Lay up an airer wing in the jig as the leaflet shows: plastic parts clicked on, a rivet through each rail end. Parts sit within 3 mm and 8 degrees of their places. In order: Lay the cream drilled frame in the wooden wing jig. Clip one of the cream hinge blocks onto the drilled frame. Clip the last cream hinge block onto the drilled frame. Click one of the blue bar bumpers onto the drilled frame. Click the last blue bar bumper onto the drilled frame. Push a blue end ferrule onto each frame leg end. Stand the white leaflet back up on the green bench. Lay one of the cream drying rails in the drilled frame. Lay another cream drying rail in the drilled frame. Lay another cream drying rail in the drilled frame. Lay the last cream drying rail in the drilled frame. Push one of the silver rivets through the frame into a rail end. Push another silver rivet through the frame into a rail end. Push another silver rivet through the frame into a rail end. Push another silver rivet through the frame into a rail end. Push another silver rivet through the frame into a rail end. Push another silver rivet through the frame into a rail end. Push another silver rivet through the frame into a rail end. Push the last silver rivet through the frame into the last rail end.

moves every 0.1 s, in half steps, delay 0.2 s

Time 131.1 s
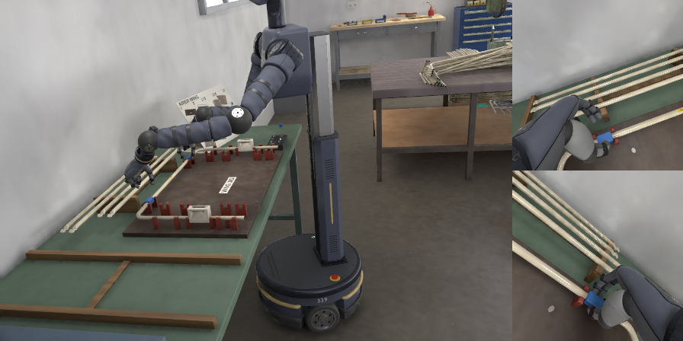C522 R401675747501600499402501519018t516528624i524562625m506561625r490543556l478542551e475642805 L377654639514593534598490485042t515482624i523425625m507425625r490460566l478461560e472604628

R500482500t500497500i500504500m500504500
R500460500t500493500i500509500m500510500r500499502l500499501
R500430500t500492500i500511500m500512500r500499504l501498505
R501410502l500499504
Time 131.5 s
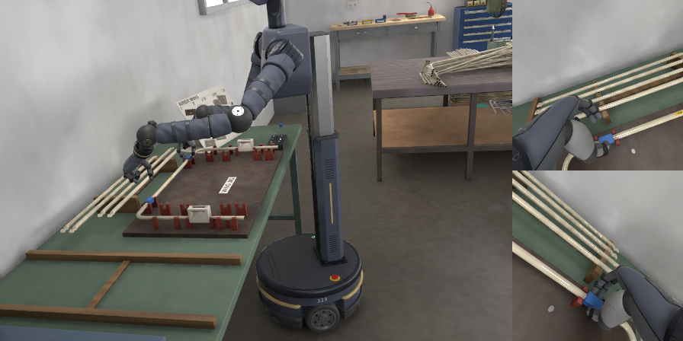C522 R401671746501600499402501519027t515524624i524567626m507566625r490542556l478541551e475641805 L377652639514593534598490485042t515482624i523425625m507425625r490460566l478461560e472603627

R501414502r500499506l501498504
R500432500l500499504
R500462500r500499505e479490496
Rr500500502l500501503
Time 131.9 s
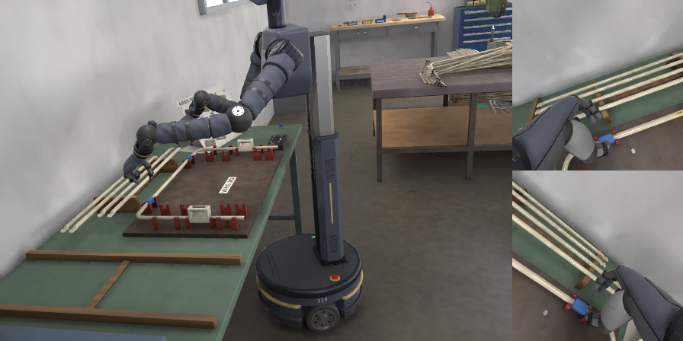C522 R401654747500600498402501519042t515518624i524575625m507575625r490541563l479539556e469639802 L377652639514593534598490485042t515482624i523425625m507425625r490460566l478461560e472603627

Rr500500502l501500502
hold
B499500501
B495500507
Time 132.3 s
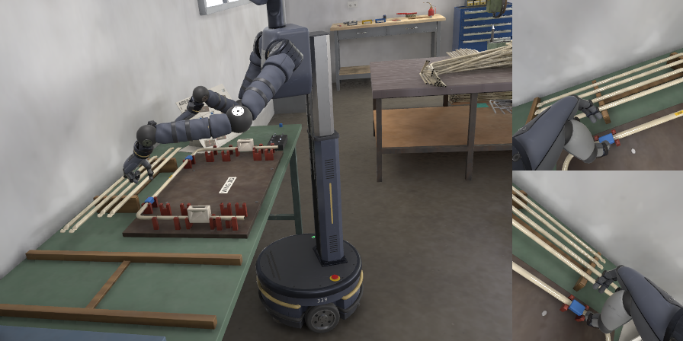C522 R402652747501600499402501519042t515518624i524575625m507575625r490541566l479539559e468639802 L377652639514593534598490485042t515482624i523425625m507425625r490460566l478461560e472603627

B486500519
R502498499 B475499533
R507494497 L509494496501498502500 B465499545
R509494496 L511494496 B457498555
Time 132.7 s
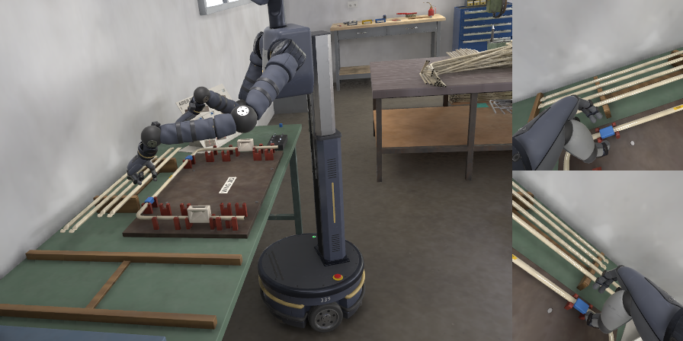C522 R406653741501600499401502514043t515518624i524575625m507575625r490541566l479539560e470638800 L387653633513593534599490490042t515482624i523425625m507425625r490460566l478461560e484603625

L508496499 B451497565
R502500499 B446496572
B442496574
L502498502 B440496575
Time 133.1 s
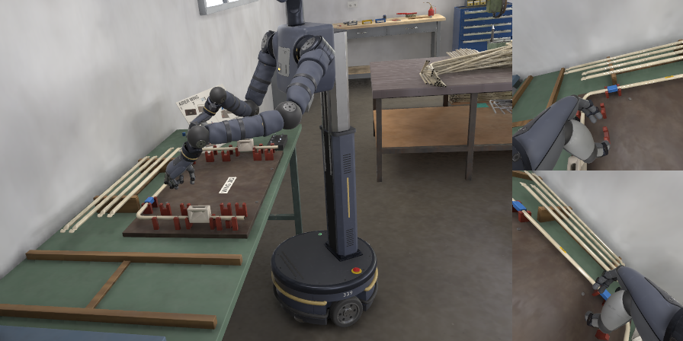C522 R429652722501600499400501495043t515518624i524575625m507575625r490541566l479539560e480638792 L431652612505593536599490510042t515482624i523425625m507425625r490460566l478461560e527603623

B441496575
B444496572
R498500502 B449497566
B455497557
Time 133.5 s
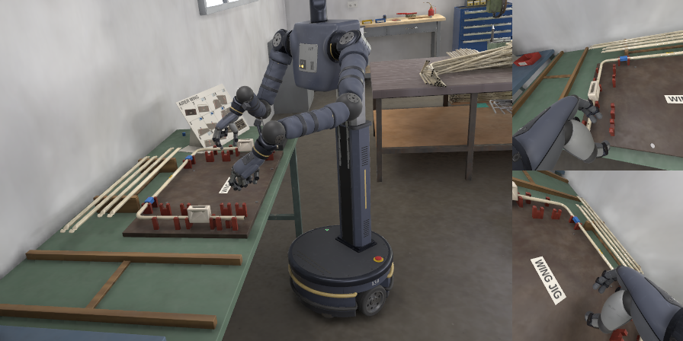C522 R456652708501600499403501476043t515518624i524575625m507575625r490541566l479539560e491638787 L480652600498593537595491529042t515482624i523425625m507425625r490460566l478461560e565603629

L494502501 B462498548
R496502501 L494502501 B471499536
R496502501 B481499522
L492502498 B492499511
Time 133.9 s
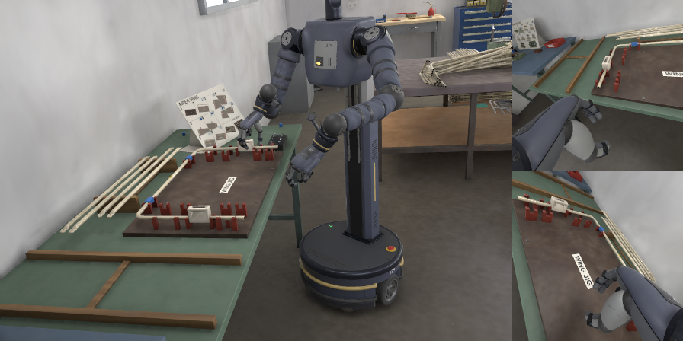C522 R481652700501600499408501460043t515518624i524575625m507575625r490541566l479539560e503638784 L522652598492593536589491544042t515482624i523425625m507425625r490460566l478461560e604603641

R492504500 L490504498 B496499505
B494499508
B489499515
B483499521
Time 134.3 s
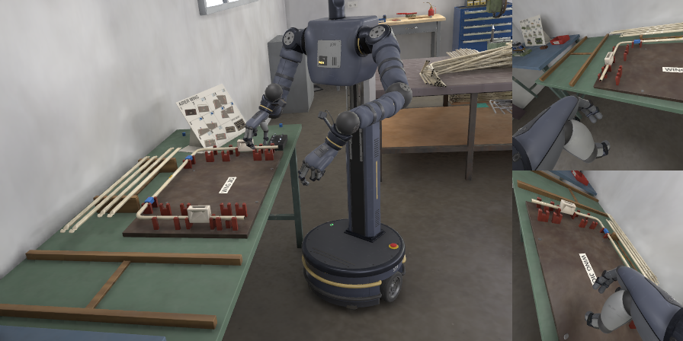C522 R485652700501600500410501457043t515518624i524575625m507575625r490541566l479539560e506638784 L529652599491593536588491547042t515482624i523425625m507425625r490460566l478461560e613603646

R508494502 L510494502 B477499526
B472499530
R500500500 B468499535
R500500500 L499500502 B463498541
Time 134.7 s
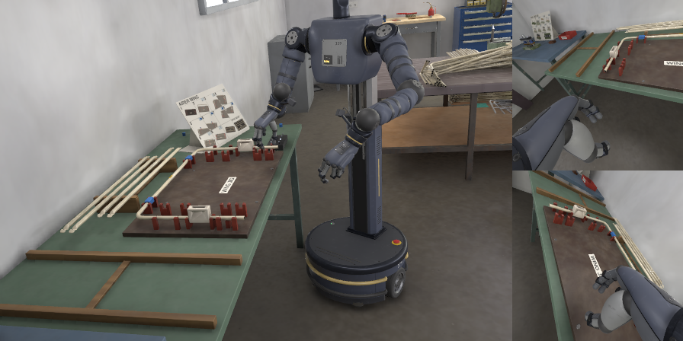C522 R497652698501600499413501451043t515518624i524575625m507575625r490541566l479539560e510638784 L548652601488593535584491553042t515482624i523425625m507425625r490460566l478461560e626603652

B458498548
L507498503 B453497553
B449497557
B446497562
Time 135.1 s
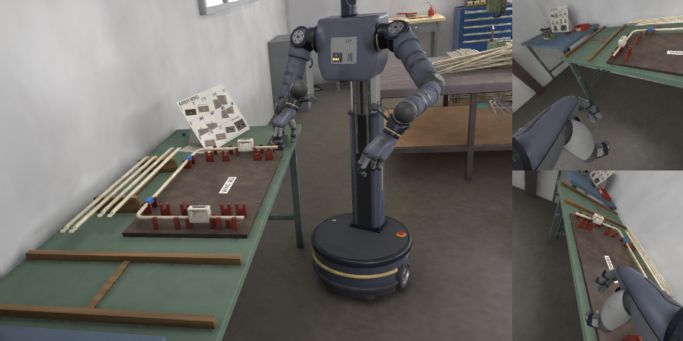C522 R518652698502600500420501440043t515518624i524575625m507575625r490541566l479539560e520638785 L582652608484593533576490564042t515482624i523425625m507425625r490460566l478461560e651603669

R501500503 B443496566
L499498502 B439496571
B436495573
B434495576
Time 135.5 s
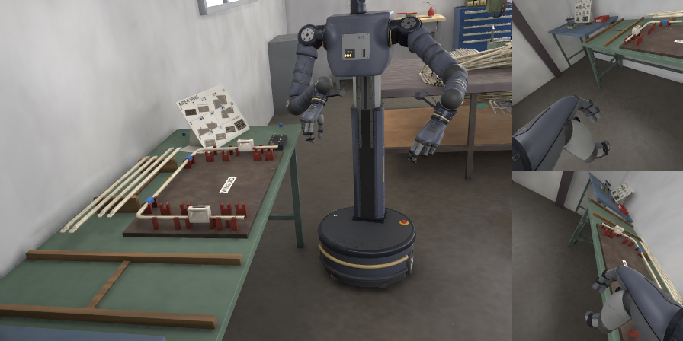C522 R549652703502600500433501425043t515518624i524575625m507575625r490541566l479539560e533638788 L629652628478593529562490578042t515482624i523425625m507425625r490460566l478461560e684603699

R500498503 B432495580
B430494581
R497500500500498500500 B428494584
B427494583
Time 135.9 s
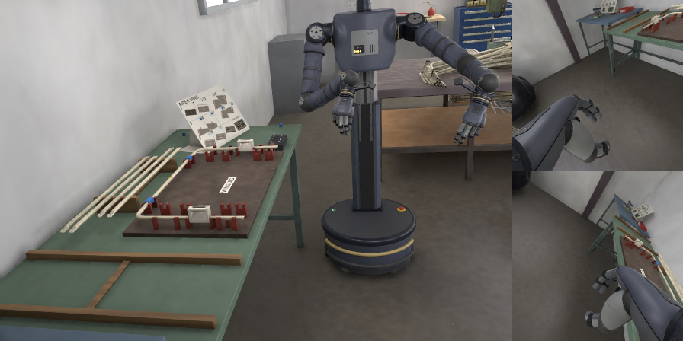C522 R585652718501600500452501412043t515518624i524575625m507575625r490541566l479539560e549638797 L680652663471593523543491590042t515482624i523425625m507425625r490460566l478461560e716603744

B427494583
B427494585
L498498501 B427493585
B427494584
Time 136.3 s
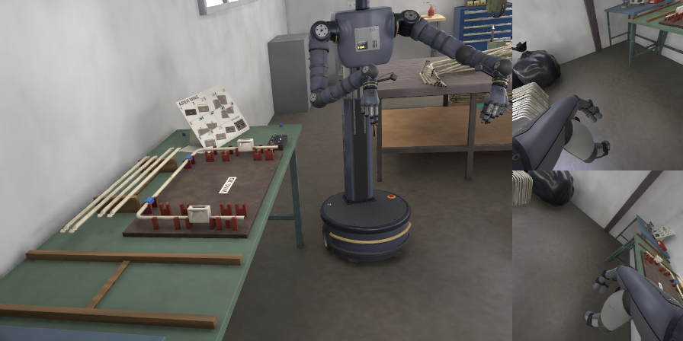C522 R618652742501600501477501403043t515518624i524575625m507575625r490541566l479539560e564638809 L725652714466593515518491598042t515482624i523425625m507425625r490460566l478461560e739603801

B428494581
B429494579
B430494579
B433495575
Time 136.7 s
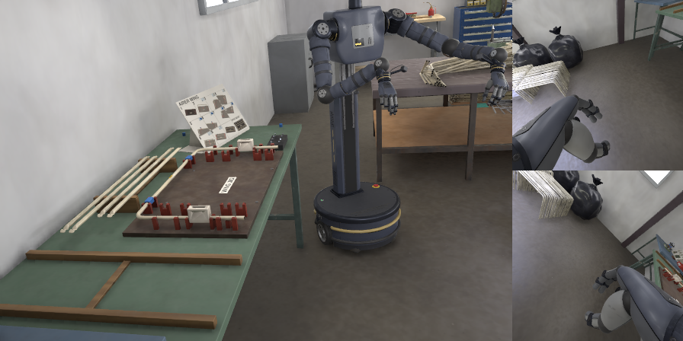C522 R645652775501600501503501400043t515518624i524575625m507575625r490541566l479539560e575638825 L755652774464593506493491599042t515482624i523425625m507425625r490460566l478461560e746603862

B435495572
L498500496 B438495569
R496500498 B441496566
B444496561
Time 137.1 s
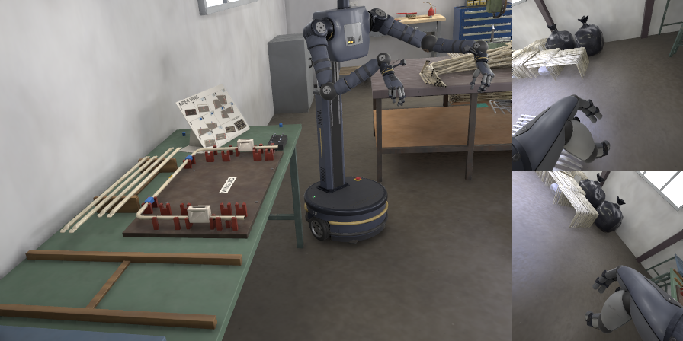C522 R662652814500600501529501404043t515518624i524575625m507575625r490541566l479539560e582638847 L769652842463593496467491594042t515482624i523425625m507425625r490460566l478461560e735603932

B448497557
L498500498 B452497552
L499500496 B456498547
B460498542
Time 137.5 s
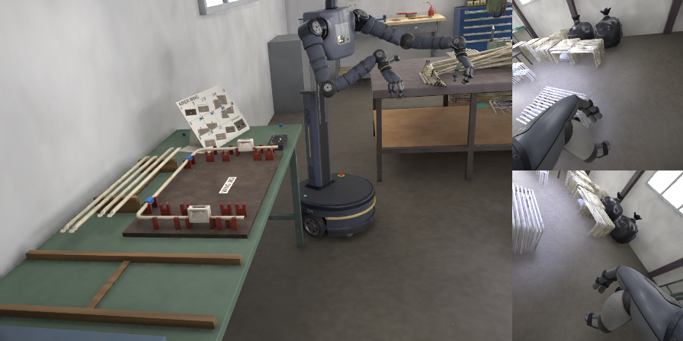C522 R667652840500600501545501411043t515518624i524575625m507575625r490541566l479539560e583638858 L768652886465593490452491587042t515482624i523425625m507425625r490460566l478461560e722603965

L499500496 B465499537
B469499531
B474499525
R500502496 B480500520
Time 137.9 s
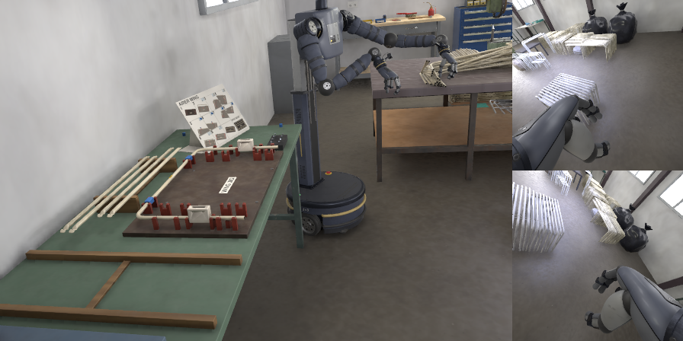C522 R668652862500600501556501417043t515518624i524575625m507575625r490541566l479539560e582638868 L761652921466593485440491580042t515482624i523425625m507425625r490460566l478461560e704603994

R500502496500502500500 B485500514
L501502494 B490500510
B495500506
R501500498 B494500497
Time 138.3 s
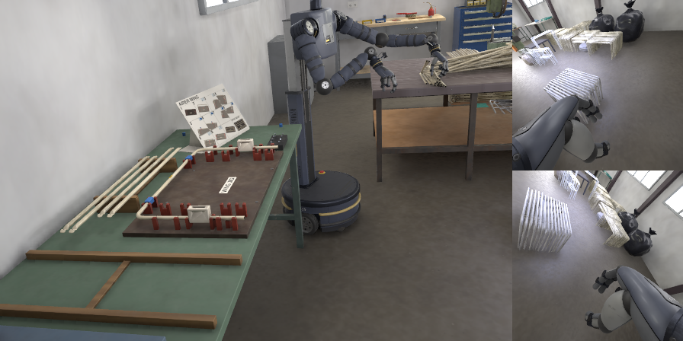C522 R667652872500600501561501420043t515518624i524575625m507575625r490541566l479539560e580638874 L756652936467593483436491576042t515482624i523425625m507425625r490460566l478461560e694603999

B484500483
B469501463
R490494502 L491492500500502500500 B456502444
R484494502 B447504432
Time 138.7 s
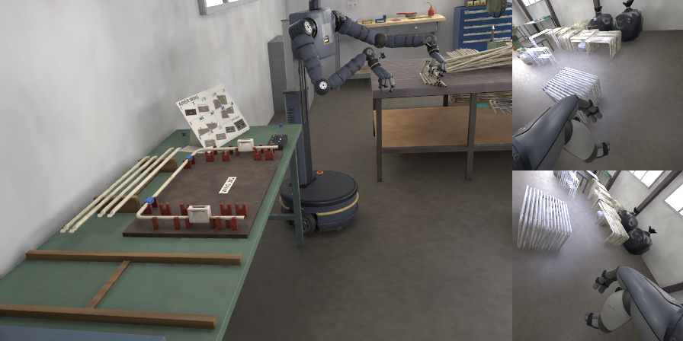C522 R662653872499600501559501419043t515518624i524575625m507576625r490541566l479539560e577638876 L753653934466593485437490577042t515482624i523425625m507425625r490460566l478461560e691603999

L490490499 B443504428
B444504430
L506504501 B451504439
B461503451
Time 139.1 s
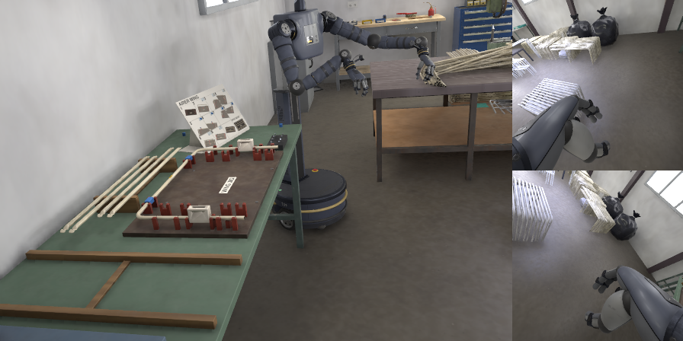C522 R619652872501600501541501409043t515518624i524575625m507576625r490541566l479539560e537639895 L721651913464593492456490589042t515482624i523425625m507425625r490460566l478461560e678603998

B474502470
R504502496 L504504500 B489501487
R508502497 L508504501 B499501493
R508504497 B503501488
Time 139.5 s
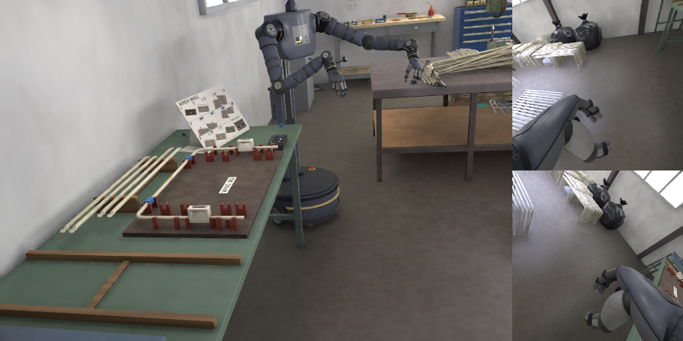C522 R600652875501600501531500405043t515518624i524575625m507575625r490541566l479539560e521639906 L706651906464593496465490593042t515482624i523425625m507425625r490460566l478461560e672603995

B504501476
L494498498 B505501465
B507501456
B508501447
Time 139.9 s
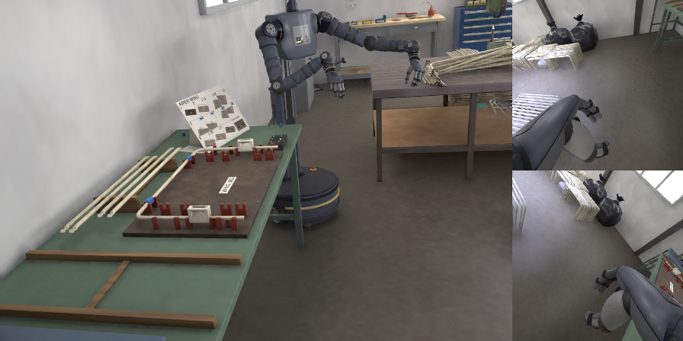C522 R595652870500600501525501403043t515518624i524575625m507576625r490541566l479539560e516639907 L703652894463593498471490595042t515482624i523425625m507425625r490460566l478461560e672603985

R500502498 L500502496 B509501439
R500500498 B509501433
B510501427
B511500422
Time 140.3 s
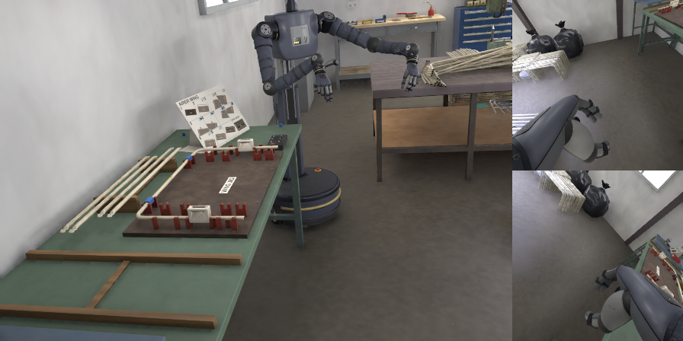C522 R576652860501600501508501400043t515518624i524575625m507576625r490541566l479539560e504639910 L686652865463593505488490599042t515482624i523425625m507425625r490460566l478461560e672603960

L496498499 B512500418
R498502499 B512500416
B512500415
B512500415
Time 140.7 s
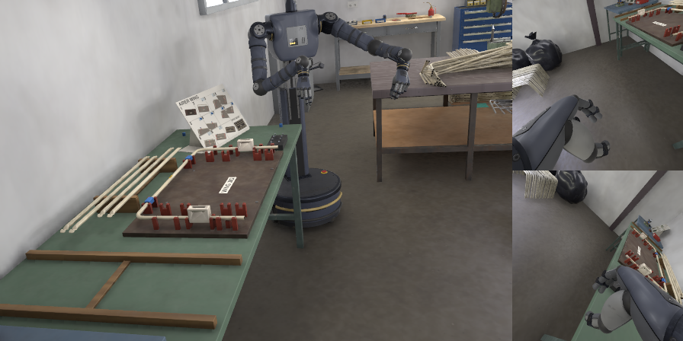C522 R551652853501600501488501401043t515518624i524575625m507576625r490541566l479539560e493639914 L660652836465593512508490599042t515482624i523425625m507425625r490460566l478461560e667603936

B512500417
B512500420
B511500424
B510501429
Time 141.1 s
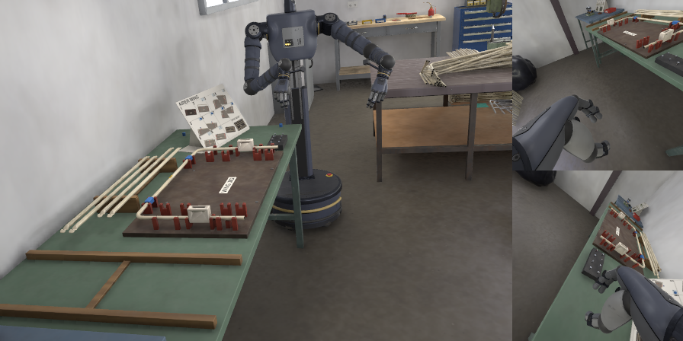C522 R521652851501600501465501406043t515518624i524575625m507576625r490541566l479539560e479639925 L623652809469593520531490595042t515482624i523425625m507425625r490460566l478461560e653603904

R501498502 B510501436
R501498502 L503498503 B509501444
B507501452
R503500500 L503500500 B505501462
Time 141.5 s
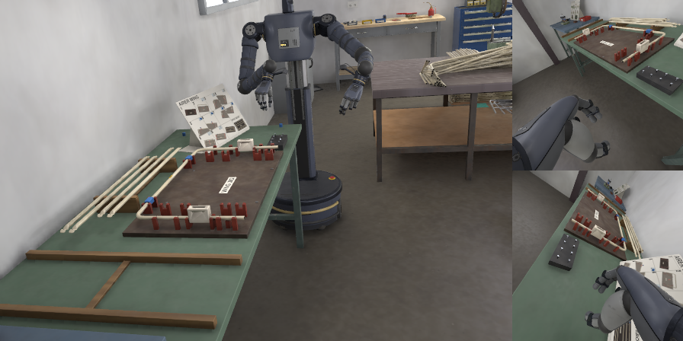C522 R497652855501600500447501415043t515518624i524575625m507576625r490541566l479539560e470639936 L588652794473593526549490587042t515482624i523425625m507425625r490460566l478461560e636603880

B504501473
L503498503 B503501484
R503498500 L506500502
hold
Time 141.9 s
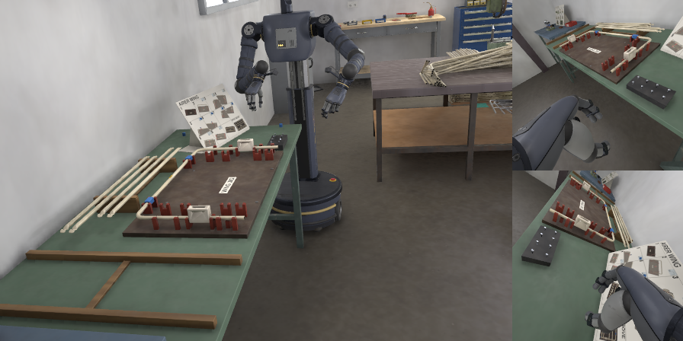C522 R485652859501600500439501421043t515518624i524575625m507576625r490541566l479539560e465639943 L570652789476593528557490581042t515482624i523425625m507425625r490460566l478461560e624603869

hold
L500498500
hold
hold
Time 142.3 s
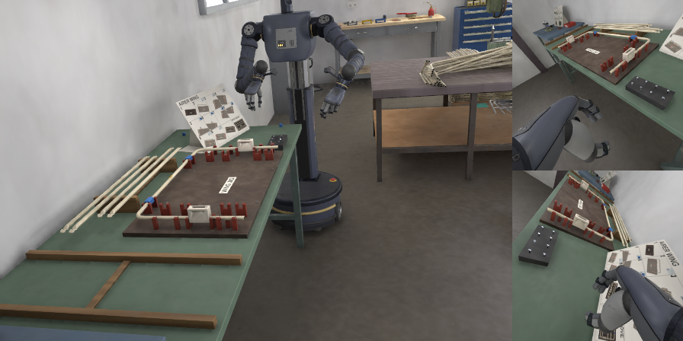C522 R485652859501600500439501421043t515518624i524575625m507576625r490541566l479539560e465639943 L569652788476593528558490581042t515482624i523425625m507425625r490460566l478461560e623603868

R497498500t500501500i500499500m500499500 B500500500
R490486502t500504500i500498500m500498500
R477470507t500508499i500496499m500496499r500500498l500501498
R456446513t500501500i500499500m500499500r500499500l500501500
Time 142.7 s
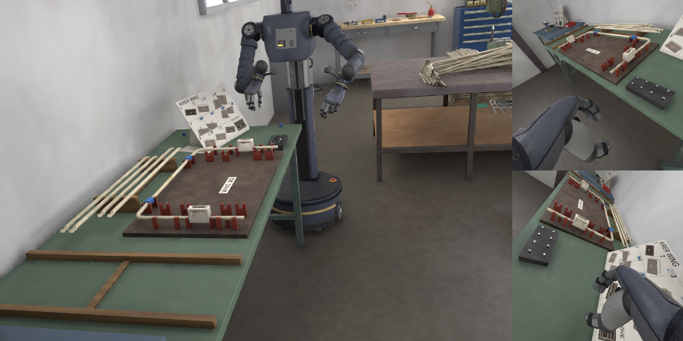C522 R484652859501600500439501421042t515518624i524575625m507575625r490541566l479539560e465638943 L569652788476593528558490581042t515482624i523425625m507425625r490460566l478461560e623603868

R436424518
R425410519r500500501l500500501
R422406519
R422406519e427452479
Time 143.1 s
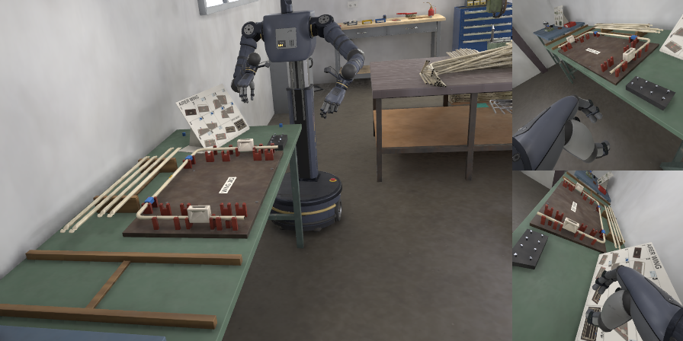C522 R474639861501600500439501421037t515521624i524573625m507573625r490540566l479540559e460636942 L569652788476593528558490581042t515482624i523425625m507425625r490460566l478461560e623603868

R420410519e380418492
R407422525e381418513
R393438529500498500500e396426539
R388460530e396424570
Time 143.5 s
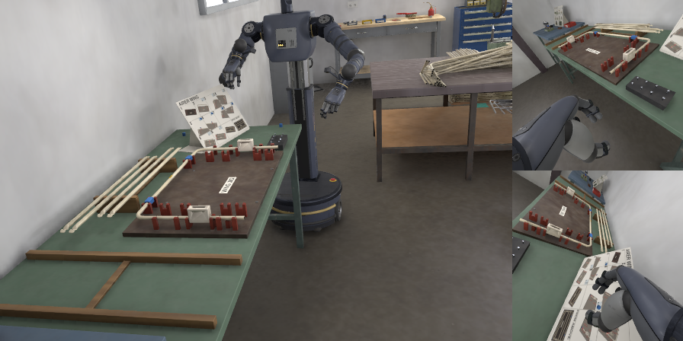C522 R457619866501600500439500421038t515520624i524573625m507573625r490540566l479539560e443625938 L570652788476593528558490581042t515482624i523425625m507425625r490460566l478461560e623603868

R381478532e404420592
R378492532e432440596
R378498532
R378500532500498500500
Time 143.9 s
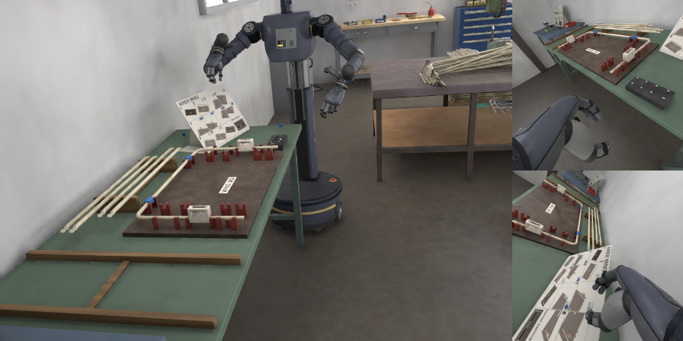C522 R432612872501600500440500420038t515520624i524573625m507573625r490540566l479539560e421609952 L569652788476593528558490581042t515482624i523425625m507425625r490460566l478461560e623603868

R377500531
R377500531
R378502532e491484542
R380510533500498503500e496490533
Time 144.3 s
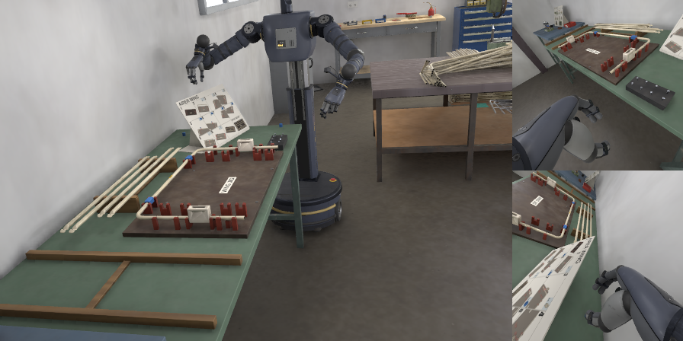C522 R402612880501600500440501420038t515520624i524573625m507573625r490540566l479539560e413599971 L569652788476593528558490581042t515482624i523425625m507425625r490460566l478461560e623603868

R385524530
R409558523
R439592515499500502500
R471616507499498502500
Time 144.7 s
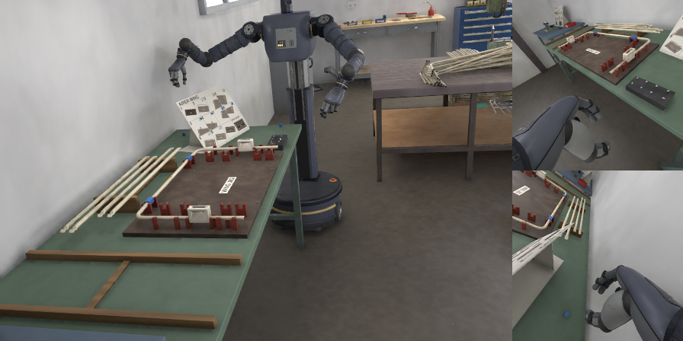C522 R379618886501600500441501419038t515520624i524573625m507573625r490540566l479539560e413598977 L569652788476593528558490581042t515482624i523425625m507425625r490460566l478461560e623603868

R492626504
R503628500
R503624500
R501614498
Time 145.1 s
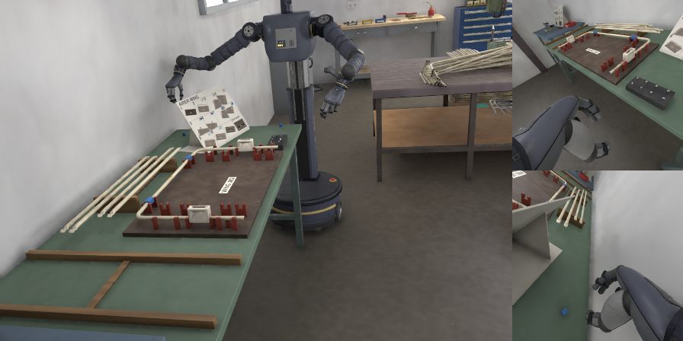C522 R375640887500600500442500418038t515520624i524573625m507573625r490540566l479539560e416605980 L569652788476593528558490581042t515482624i523425625m507425625r490460566l478461560e623603868

R500604500
R500592500500498500500
R502582501
R503562500
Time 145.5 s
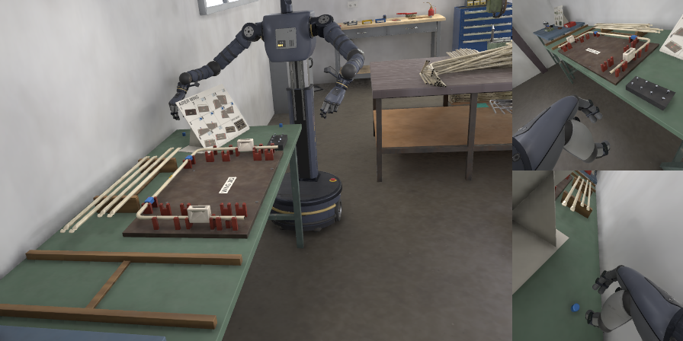C522 R375666887501600500443500418038t515520624i524573625m507573625r490540566l479539560e423615979 L569652788476593528558490581042t515482624i523425625m507425625r490460566l478461560e623603868

R500540500
R500518500
hold
hold
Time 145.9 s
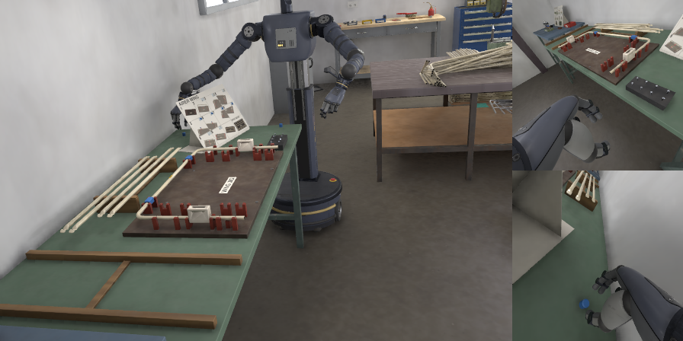C522 R375676887501600500443500418038t515520624i524573625m507573625r490540566l479539560e425618977 L569652788476593528558490581042t515482624i523425625m507425625r490460566l478461560e623603868

hold
R500512500t500505500i500495500m500495500
R500526500
R500538500t500505500i500495500m500495500
R500540500t500504500i500495500m500495500
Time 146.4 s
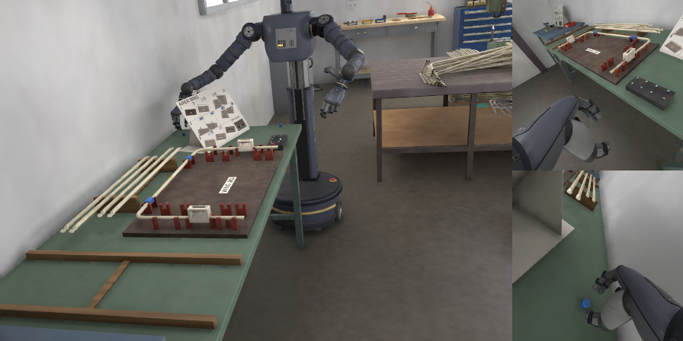C522 R375677887500600500443500418037t515521624i524572625m507573625r490540566l479539560e426619977 L569652788476593528558490581042t515482624i523425625m507425625r490460566l478461560e623603868

R500534500t500504500i500495500m500495500
R500524500t499504500i500495500m500495500
R502512501t499504500i500494500m500495500
R502504501t500504500i500495500m500495500
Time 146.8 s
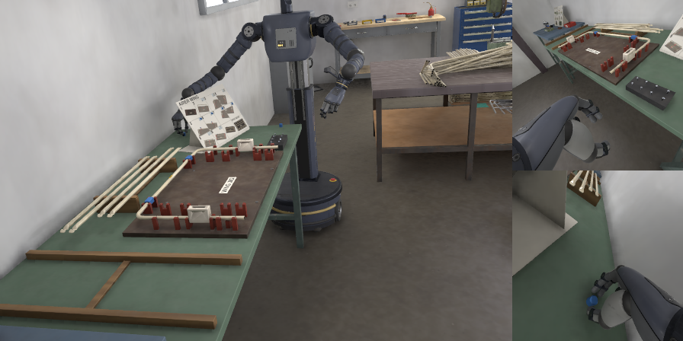C522 R375684887501600500443500418024t516527624i524565626m507565625r490540566l479539560e428621975 L569652788476593528558490581042t515482624i523425625m507425625r490460566l478461560e623603868

R500500500t500504500i500494500m500495500
Rt500505500i500494500m500495500
Rt500502499i500498499m500499499
Rt501507498i499498499m500498499r500500499l500500499
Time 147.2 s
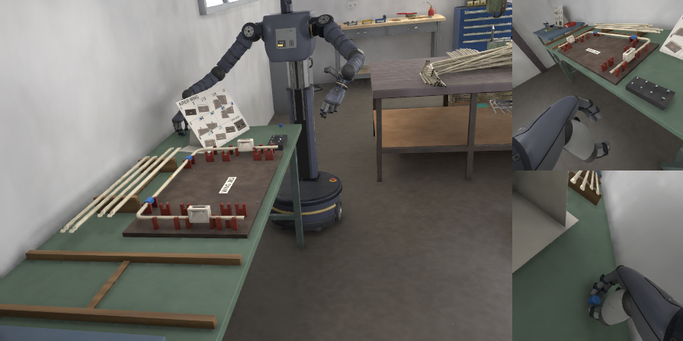C522 R375686887500600500443500418014t515531625i524560626m507560626r490540566l479539560e428621974 L569652788476593528558490581042t515482624i523425625m507425625r490460566l478461560e623603868

Rt501511496i499496498m499496497r500500497l500500497
Rt501513496i499495498m499495497l501500497
R500498500t501511497i499494498r500500497 L500500503i500499500
R500488500t501511497i499493498m500494498r500500497l501501498 L492500516497508500500t500495500i500501500m500502500
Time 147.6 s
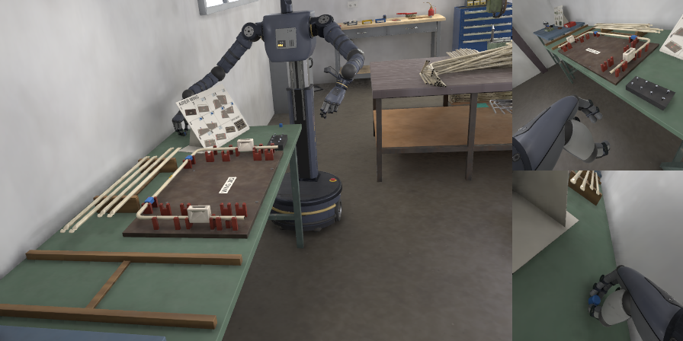C522 R375686887500600500443500418012t515532624i524559626m507559625r490540565l478539558e428622974 L569652788476593528558490581042t515482624i523425625m507425625r490460566l478461560e623603868

R500474500l500500498 L481502533493518499500t500499500
R502454501r500500497l500500498 L461504564488532498500t500494499i500503500m500502500l501499499
R500438503r500500497l500500498 L445504589486546499500t500501500i500501500m500500501l501500500
R499428502 L435506607483554499500
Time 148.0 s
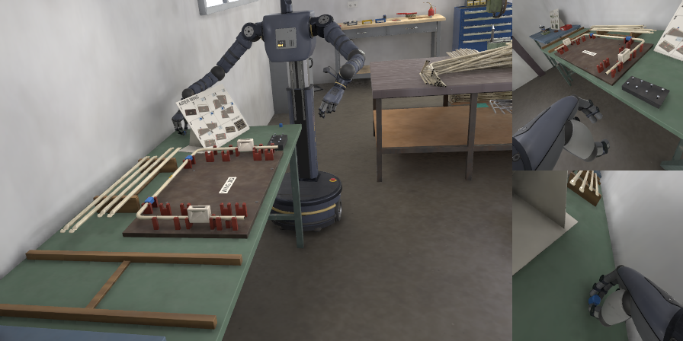C522 R375684886500600500443500418011t515532624i524558626m506559625r490540561l479540555e428621975 L567652792478594527563492578038t515479624i523425625m507426625r490460566l478461560e625604869

R500430500500500500500r500501497l500501498 L432506615483554499500
R500446500 L429508618483554499500
R500464500 L431510616484552497500
R500484500r499501499l500501499 L432512615486550499500
